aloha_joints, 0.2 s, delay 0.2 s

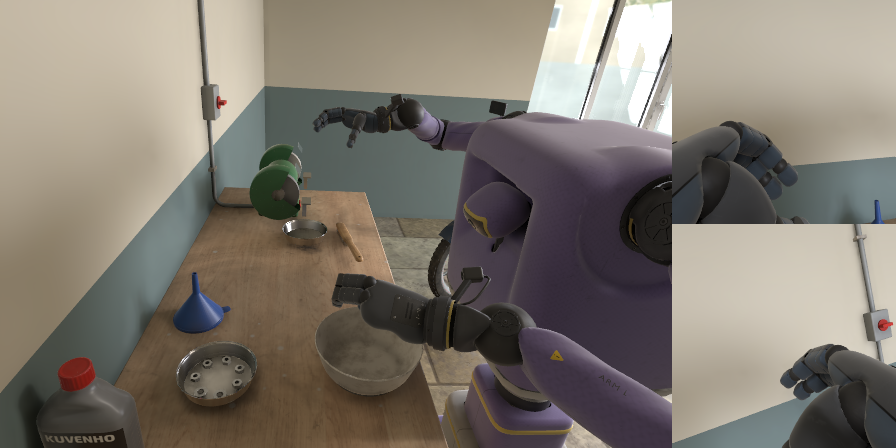R joints 41 73 -25 140 30 -62 117, 477 -280 417, 65 58 -50, 75 -61 26, 83, tips 17 -11 104, 26 92 107, 7 92 107. L joints 17 67 -27 132 11 -28 96, 466 220 294, 47 -67 -58, -84 -15 -52, 27, tips 17 -20 105, 26 -63 106, 7 -63 106. Torso joints 462. Camera 538 696 639, -7 -90 -43, -100 5 6
[0.304, 1.165, -0.479, 2.310, 0.184, -0.482, 1.670, 0.32, 0.017, -0.020, 0.105, 0.026, -0.063, 0.106, 0.007, -0.063, 0.106, 0.709, 1.269, -0.443, 2.435, 0.522, -1.087, 2.049, 1.00, 0.017, -0.011, 0.104, 0.026, 0.092, 0.107, 0.007, 0.092, 0.107, 0.462]

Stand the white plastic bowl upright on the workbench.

[-0.067, 1.144, -0.316, 2.297, -0.175, -0.233, 1.574, 0.40, 0.016, -0.016, 0.106, 0.026, -0.065, 0.107, 0.007, -0.065, 0.107, 0.710, 1.268, -0.443, 2.435, 0.522, -1.087, 2.049, 1.00, 0.017, -0.011, 0.104, 0.026, 0.092, 0.107, 0.007, 0.092, 0.107, 0.462]
